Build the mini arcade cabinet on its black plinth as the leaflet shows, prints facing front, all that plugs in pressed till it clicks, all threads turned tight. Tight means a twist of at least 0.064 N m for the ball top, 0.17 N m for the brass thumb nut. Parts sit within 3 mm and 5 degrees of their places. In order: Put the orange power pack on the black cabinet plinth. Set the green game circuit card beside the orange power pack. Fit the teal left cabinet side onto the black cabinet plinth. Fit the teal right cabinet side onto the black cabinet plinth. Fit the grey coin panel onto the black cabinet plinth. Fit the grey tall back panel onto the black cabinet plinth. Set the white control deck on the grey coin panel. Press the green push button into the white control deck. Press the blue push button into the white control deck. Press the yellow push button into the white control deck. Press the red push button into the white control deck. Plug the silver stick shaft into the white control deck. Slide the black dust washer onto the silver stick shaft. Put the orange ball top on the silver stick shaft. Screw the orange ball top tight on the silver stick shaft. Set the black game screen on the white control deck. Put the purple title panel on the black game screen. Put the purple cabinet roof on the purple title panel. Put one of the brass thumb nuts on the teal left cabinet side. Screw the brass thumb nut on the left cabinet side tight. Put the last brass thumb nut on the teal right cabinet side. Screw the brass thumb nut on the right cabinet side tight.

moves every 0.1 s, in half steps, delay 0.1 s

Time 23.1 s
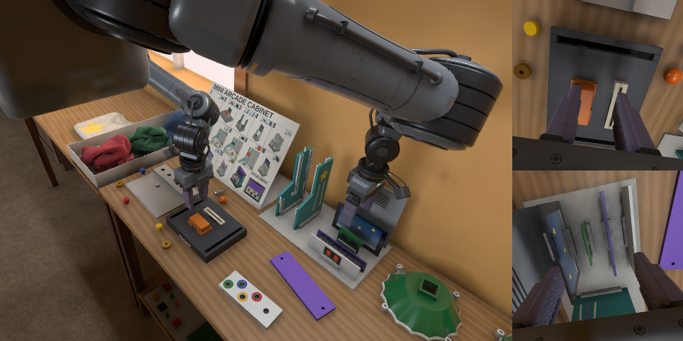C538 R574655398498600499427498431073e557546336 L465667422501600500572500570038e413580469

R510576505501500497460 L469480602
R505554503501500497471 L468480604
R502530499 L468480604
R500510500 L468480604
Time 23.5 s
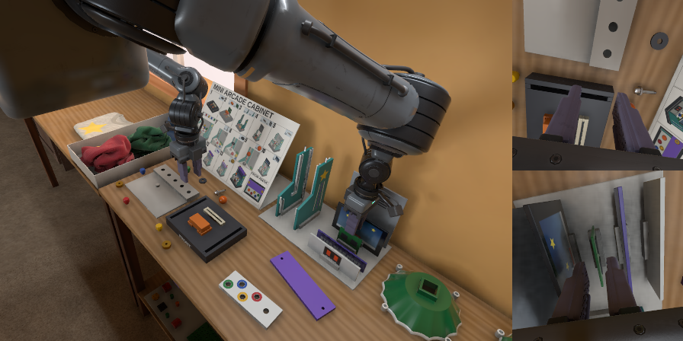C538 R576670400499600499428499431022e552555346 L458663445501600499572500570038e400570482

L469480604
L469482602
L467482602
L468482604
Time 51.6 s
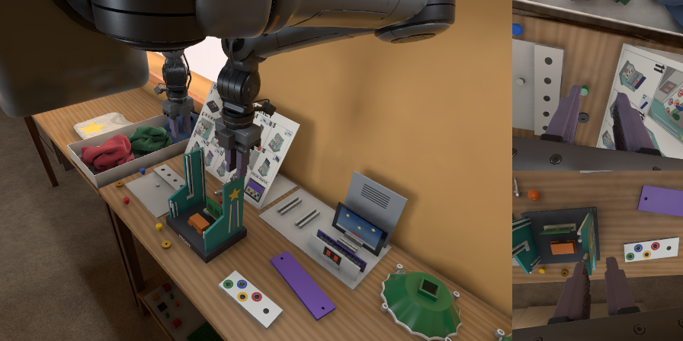C538 R495624400500600500577500437021e554524365 L442657495501600500572500570038e378551493

R591566490500434500500
R589568489500430500500
R589568491500428500500e511526455
R589568491500426500500e509544447
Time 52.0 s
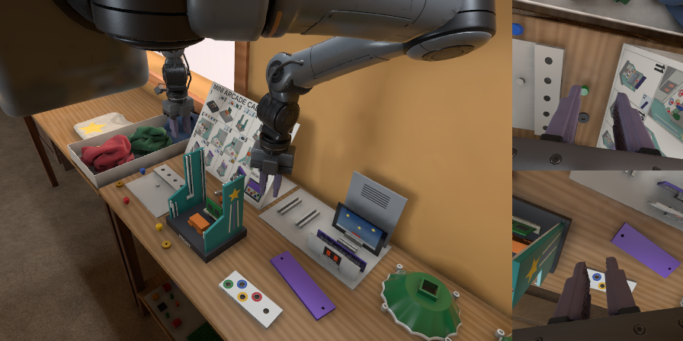C538 R518639397500600500599500484021e558525353 L442657495501600500572500570038e378551493

R589570489502428499500e505542455
R589570489502432499500e500538466
R587568490501436497500e495540478
R579566492500444500500e492540488
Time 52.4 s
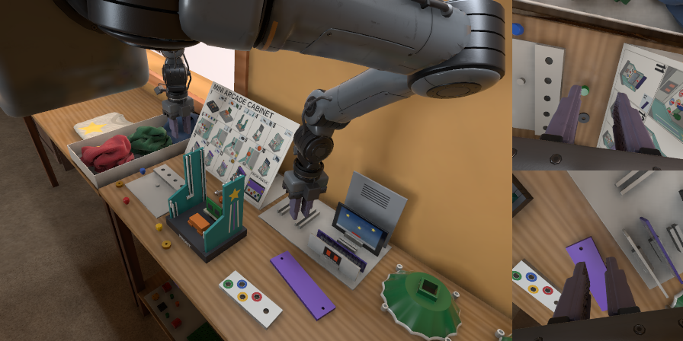C538 R538654394500600500593500538021e559534344 L442657495501600500572500570038e378551493

R569564493500456500500e489540499
R549556495502470499500e488540502
R526544496502482499500e489532504
R510524499500492500500e493516504
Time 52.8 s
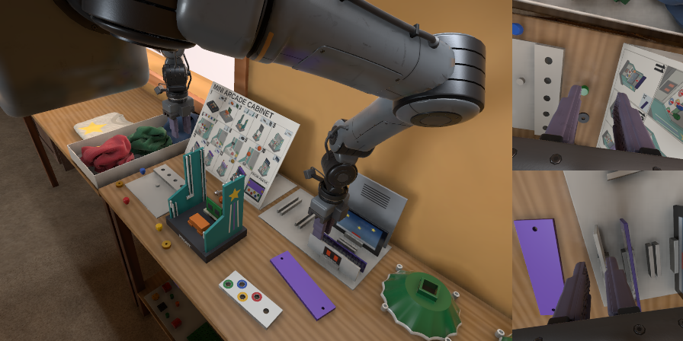C538 R553669393500600500575500566021e557543343 L442657495501600500572500570038e378551493

hold
hold
hold
R500520500
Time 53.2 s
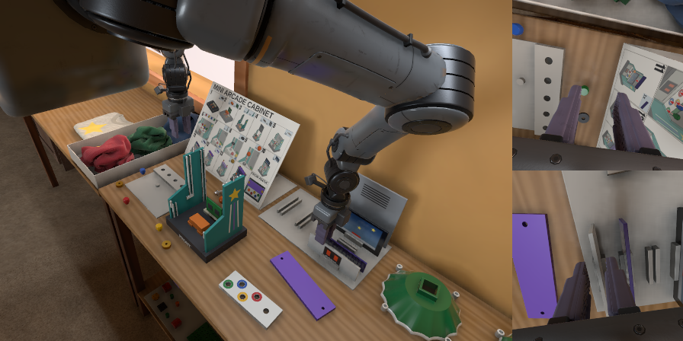C538 R554672393500600500572500569021e556546344 L442657495501600500572500570038e378551493

R501538497501500497500
R497538499
R500530500500500500500
R501518502
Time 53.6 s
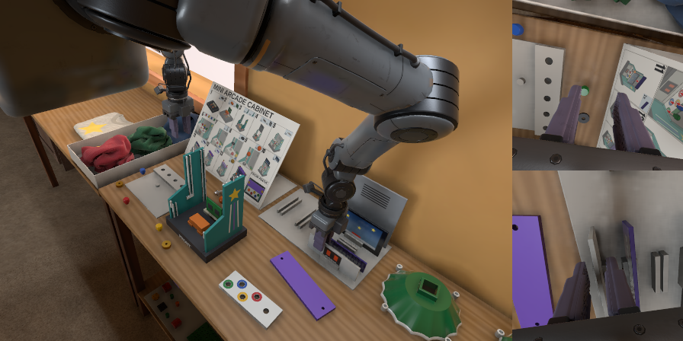C538 R555679392501600500572499569021e554550345 L442657495501600500572500570038e378551493

hold
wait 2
R500498500500500500479
hold
hold
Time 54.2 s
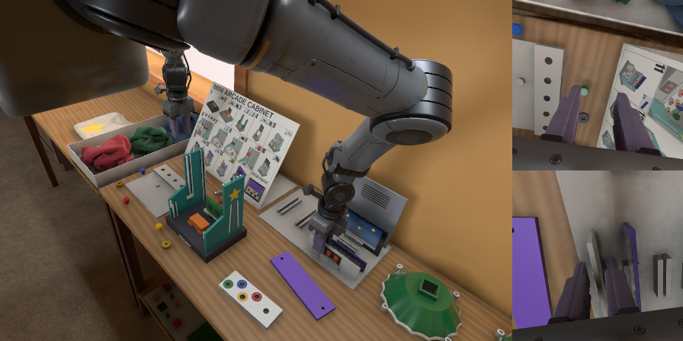C538 R554680392500600500572500569021e553551346 L442657495501600500572500570038e378551493

hold
hold
hold
hold
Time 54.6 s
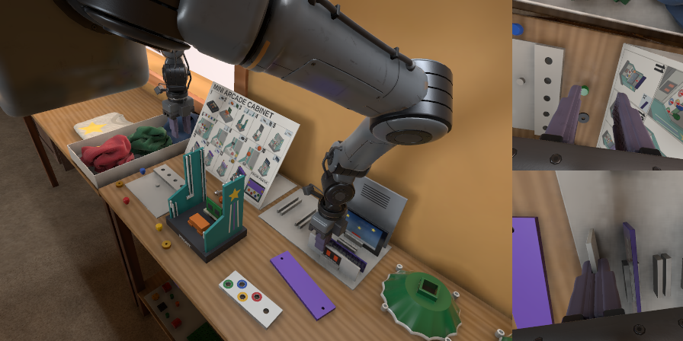C538 R554680392500600500572500569004e553551346 L442657495501600500572500570038e378551493

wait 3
R500476500
R500448500
R492424494
R476410489
